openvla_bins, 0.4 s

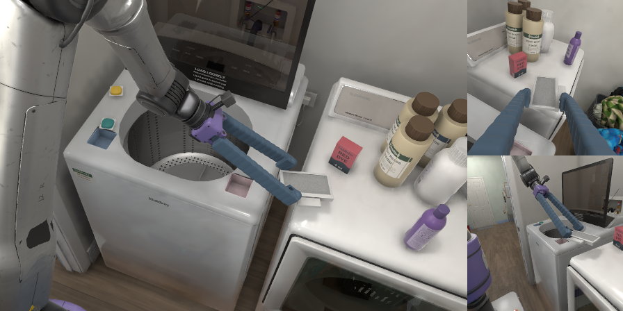R 139 60 1093, 69 47 55, 1 75 -66, 81. Camera 985, 9 -60 -79

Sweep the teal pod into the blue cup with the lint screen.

60 92 133 102 105 130 96
